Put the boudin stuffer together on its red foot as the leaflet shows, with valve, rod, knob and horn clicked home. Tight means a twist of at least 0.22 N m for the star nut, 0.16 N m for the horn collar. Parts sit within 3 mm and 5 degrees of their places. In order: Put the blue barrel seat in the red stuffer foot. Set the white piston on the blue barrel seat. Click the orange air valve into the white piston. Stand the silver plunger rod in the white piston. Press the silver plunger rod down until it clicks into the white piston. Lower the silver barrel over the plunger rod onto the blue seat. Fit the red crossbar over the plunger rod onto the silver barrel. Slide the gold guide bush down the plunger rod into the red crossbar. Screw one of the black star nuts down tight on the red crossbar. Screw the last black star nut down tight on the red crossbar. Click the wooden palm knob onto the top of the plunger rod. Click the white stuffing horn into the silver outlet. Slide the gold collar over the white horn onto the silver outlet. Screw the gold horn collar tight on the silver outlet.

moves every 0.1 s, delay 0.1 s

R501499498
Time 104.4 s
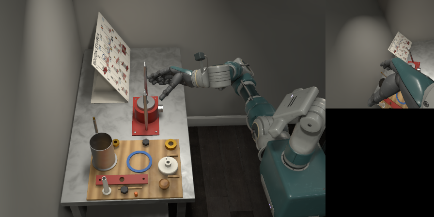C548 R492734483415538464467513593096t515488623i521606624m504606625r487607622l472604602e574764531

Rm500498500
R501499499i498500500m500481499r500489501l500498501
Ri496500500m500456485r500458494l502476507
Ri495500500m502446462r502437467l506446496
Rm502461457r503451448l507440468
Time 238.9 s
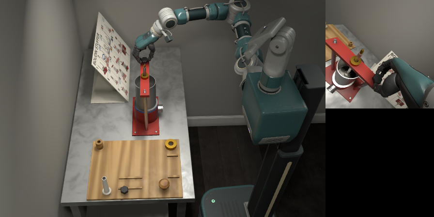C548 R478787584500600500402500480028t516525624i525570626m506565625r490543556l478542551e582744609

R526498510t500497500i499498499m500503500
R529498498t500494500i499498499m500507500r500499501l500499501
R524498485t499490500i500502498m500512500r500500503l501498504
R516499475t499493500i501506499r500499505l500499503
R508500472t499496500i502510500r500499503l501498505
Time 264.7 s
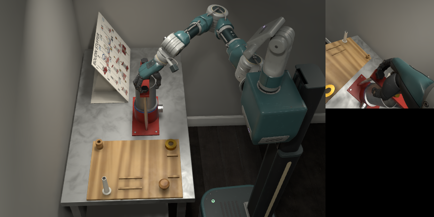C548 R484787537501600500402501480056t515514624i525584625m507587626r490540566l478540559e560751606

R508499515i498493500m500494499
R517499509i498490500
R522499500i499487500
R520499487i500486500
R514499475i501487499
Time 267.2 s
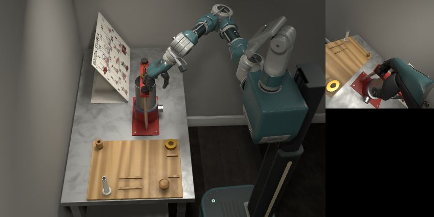C548 R492787534499600500402499482042t515514624i523573624m505570623r490540566l479539559e559750606

R480504496i500505501m502514504
R482504507m502516503
R489502515m501510501
R496500516m499504500
R501499510m498499500
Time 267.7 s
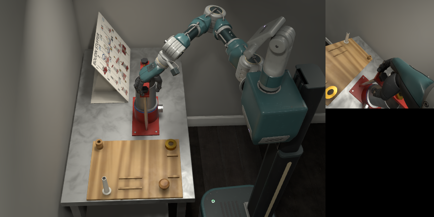C548 R484788534501600500402501481054t515514624i524579626m508587626r490540566l479539559e558750605

Rm498497500
Rm499495500
Ri498496499m499494499
R501499501m500493499
R499499506i498495500m500492499
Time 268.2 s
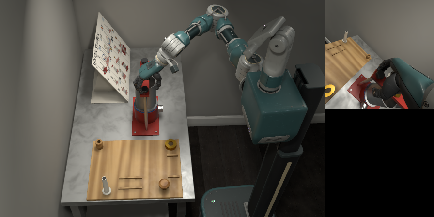C548 R484788536501600500402501481055t515514624i525582625m506586626r490540566l479539559e559751605

R499499512i498495500m500491499
R502499515i498494500m500492499
R508499514i498491499
R515499510i498489499m500501500
R520499503i499487499m500503500
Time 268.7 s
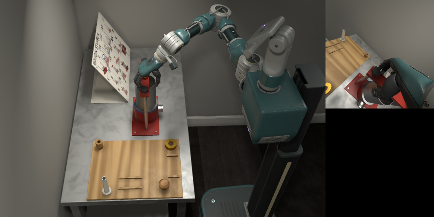C548 R484788542501600500402501481052t515514624i523586625m506576625r490540566l479539559e565751607

R520499491i500487499
R516500481i501490499
R510500475i501497500
R504501476i502502501
R499503475i502506501
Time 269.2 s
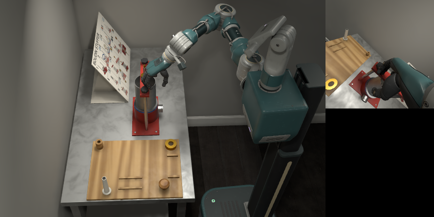C548 R492787538500600500401500483044t515514624i522571624m504574624r490540566l479539559e564751607

R491504478i501507501m502509503
R484504487m502512503
R481504498i500503500m502514504
R483503508m501513503
R488501512500499499500t500504501i500497500m499499501
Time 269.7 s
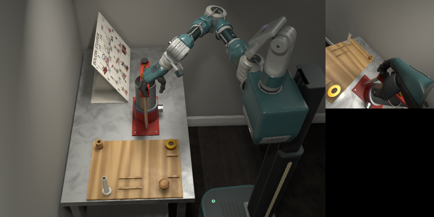C548 R486788531501600500402501481051t515514624i523579625m508581626r490540566l479539559e555751604

R487499511500495500500t500506500i500495500m498494499
R484499507500491500500t500501500i500499500m498498498
R488499502500492500500t501515497i500493499m499492497r500500499l500500499
Rt503532491i499484497m499485496r500500497l500500497
Rt500498500i500499500m500499500r500500501l500500501
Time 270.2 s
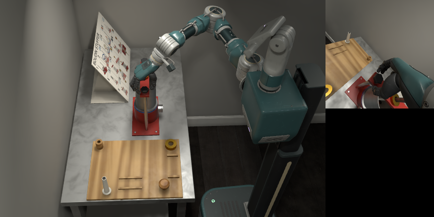C548 R479788535502600500404501471034t516525623i523572625m506576624r490540565l479540559e555751604

Rt499496502i500502501m500502502
Rt500497501i500501500m500502501r500500502
R500499499500500501500t501511498i500494499m500493499r500501498l500500499
Rt502521494i499489498m500488497r500500497l500500497
R501499499t500498501i500498501m500498501r500500501l500499500
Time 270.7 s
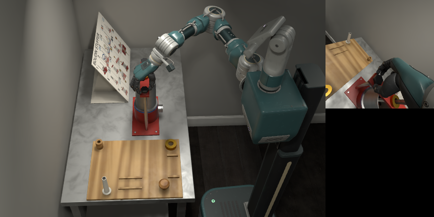C548 R479788535501600500404501471027t516526624i523567624m506570624r490540565l479539559e556751605

Rt499497501i500503501m500503502r500500502
Rt500508498i500498499m500498500r500501500l500500501
R501500499500502500500t501520494i499492497m500492497r500500497l501501498
R501499499500508500500t502525492i499489497m500489496r500500497
R500499499500515500500m500492497r500500497l501500497
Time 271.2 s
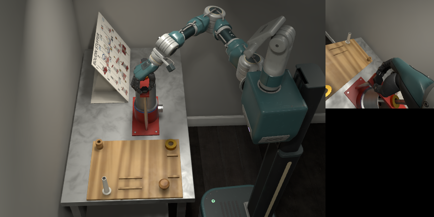C548 R479788535501600500404500473024t515527624i523566624m506567624r490540564l479539558e555751604

R500499498500519500500t502524493i499490498m499491497r500500497l500500498
R500498499500521500500t503524492r500500497l500500498
R500499499501521500500r500500497l500500498
R500499499501520500500r500500497l500501498
R501499499500520500500
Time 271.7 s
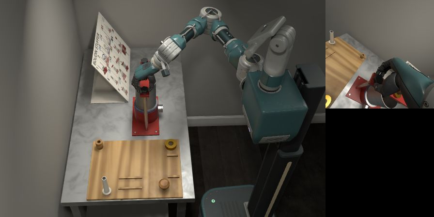C548 R479788535501600500400501507022t514528624i524564625m506566624r490540560l479540554e548751601

R501499499500521500500i498491497r500501498l500501498
R500499499501521500500
R500499499501520500500e485487490
R501499499500520500500t505523492r499501499l500501499
R501498499500519500500
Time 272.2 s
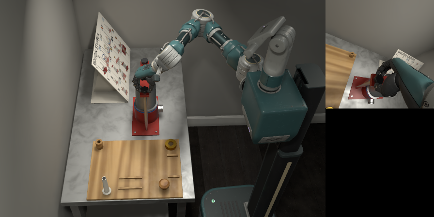C548 R479788535500600500409500542022t513528624i524564624m506567624r491541557l478541552e540748597

R501499499500512500500
R501499499500505500500m500490496r500501499
hold
hold
R501499499501508499500t508523492
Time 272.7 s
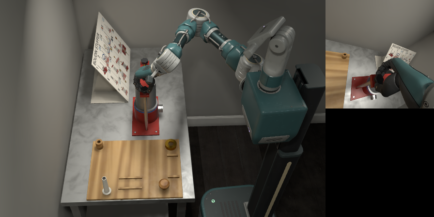C548 R479788535500600499416500554022t512529624i524564624m506567624r490543556l478542551e537748595

R501499499500516499500
R501499499500519500500e486496489
R502499499500520500500e487491489
R502499499500520499500e487488488
R502499500500520499500e488488488
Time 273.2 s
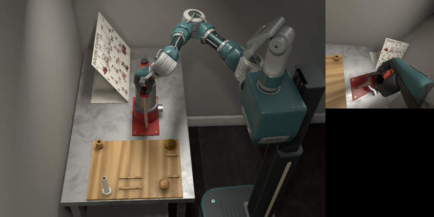C548 R479788534500600500434500575022t514529623i524564624m506568624r490543556l478542551e530744589

R503499500500520500500e490486489
R503499500500520500500
R503499500500520499500t509522493m499487496e490486487
R503499500500520499500e492482488
R504499500500520499500e493480487
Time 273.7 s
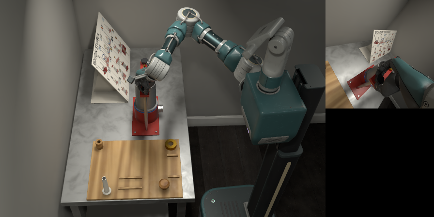C548 R478788534500600500464500593022t512530623i524564624m507570625r490543556l478542551e525737583

R504499500500519499500e493484487
R504499500500513499500e495491491
Rt511522492m499485494
hold
Rt513522492
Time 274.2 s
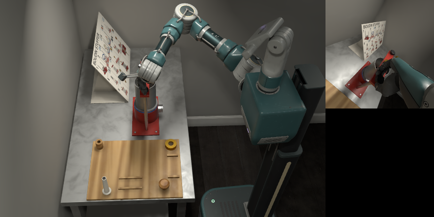C548 R478788534500600500483500599022t512530624i524563624m507570625r490543556l478542551e523732580

R505499500500502500500
R505500500500507500500e499497498
R505500500500512499500e496494493
R505499499500510499500e496495493
hold
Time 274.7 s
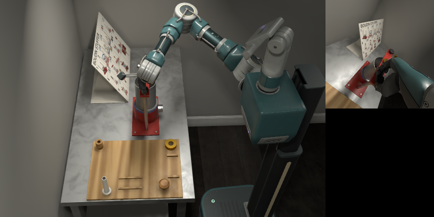C548 R478788534500600500492500600022t513530624i525563624m507570625r490543556l478542551e522730578

Rt513522492i497491497m498484494
Rt500515495i497490497m498481494
R503498498500500500500t492513495i498492498m499486496
Rt492513495
R504499498500500500500t494515495
